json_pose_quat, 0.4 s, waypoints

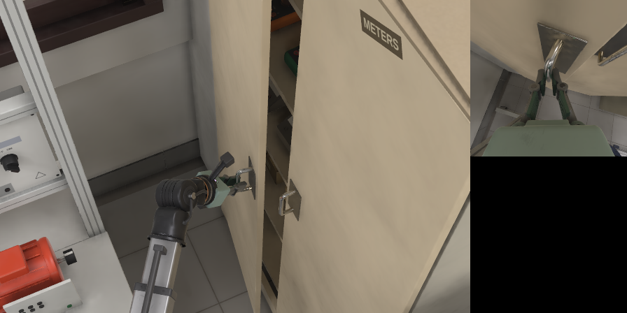R 593 -515 924, 22 -71 -67, -95 -30 1, 11. Base. Camera -245 -160 2559, 48 -20 -86, -41 -91 -1
{"arm": {"position": [0.593, -0.515, 0.924], "rotation": [0.244, 0.737, -0.539, 0.327], "gripper": 0.011}, "base": [0.000, 0.000, 0.000]}

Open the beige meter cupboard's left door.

{"arm": {"position": [0.637, -0.411, 0.921], "rotation": [0.260, 0.701, -0.586, 0.313], "gripper": 0.000}}
